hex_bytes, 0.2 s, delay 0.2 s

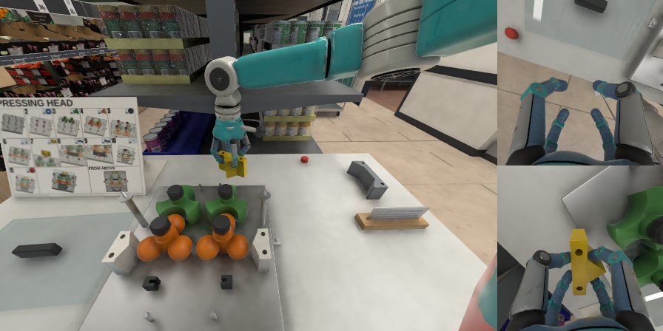R -49 281 391, 0 100 -1, -96 0 -29, 33, tips 0 -21 121, 25 0 122, 0 25 123, -21 0 122. L -447 213 9, 0 100 1, 42 -1 91, 54, tips 0 33 123, 33 0 123, 0 -34 123, -33 0 123. Base. Head -30 38. Camera 1228, 0 62 79, 100 0 0

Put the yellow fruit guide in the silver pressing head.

7FB94E8277ED7F85E1DB18008008007F38007FF80080080080080080080080080080080080092B800800800800800800800800800800800800800800800800800
